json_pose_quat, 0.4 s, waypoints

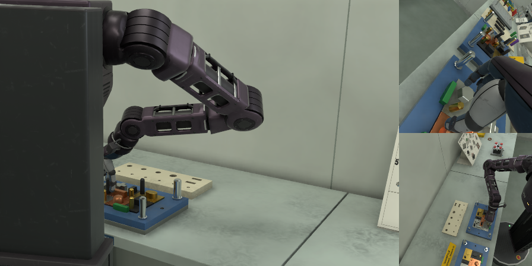R 292 0 900, 1 0 -100, 40 92 0, 37, tips 12 5 105, 12 73 106, 6 36 58, -8 35 50, -19 34 45. Base. Camera -949 -392 1371, 96 11 -25, 13 -99 3
{"arm": {"position": [0.292, 0.000, 0.900], "rotation": [0.005, 0.202, 0.979, -0.001], "gripper": 0.037, "thumb": [0.012, 0.005, 0.105], "index": [0.012, 0.073, 0.106], "middle": [0.006, 0.036, 0.058], "ring": [-0.008, 0.035, 0.050], "little": [-0.019, 0.034, 0.045]}, "base": [0.000, 0.000, 0.000]}

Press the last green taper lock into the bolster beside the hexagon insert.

{"arm": {"position": [0.295, -0.107, 0.944], "rotation": [0.001, 0.202, 0.979, 0.001], "thumb": [0.012, 0.006, 0.105], "index": [0.012, 0.073, 0.105], "middle": [0.006, 0.037, 0.062], "ring": [-0.008, 0.034, 0.055], "little": [-0.018, 0.033, 0.049]}}
